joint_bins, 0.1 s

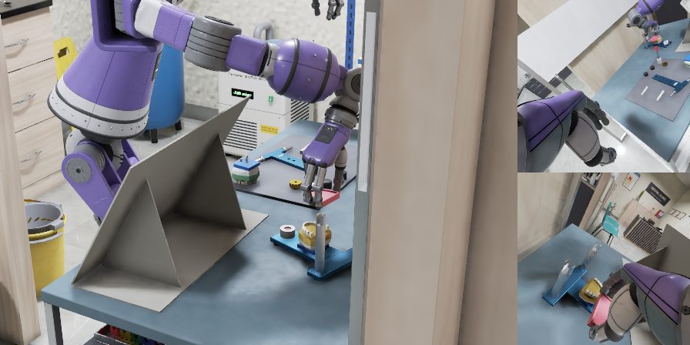R joints 112 54 -110 70 74 -100 140, 482 -483 102, 0 0 -100, -56 -83 0, 54, tips 15 12 124, 24 82 125, 6 80 125, -10 43 56. L joints 82 72 -38 113 96 -79 -7, 448 265 292, 0 0 -100, -71 71 0, 39, tips 15 -20 124, 24 -73 125, 7 -74 126, -10 -41 66. Torso joints 468. Base. Camera 510 -1973 798, -10 91 -40, 99 11 0

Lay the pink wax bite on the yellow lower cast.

126 129 128 114 129 131 121 106 128 128 128 128 128 128 128 128 128 128 128 128 128 128 128 128 128 128 128 103 128 128 128 128 128 128 128 128 128 128 128 128 128 128 128 128
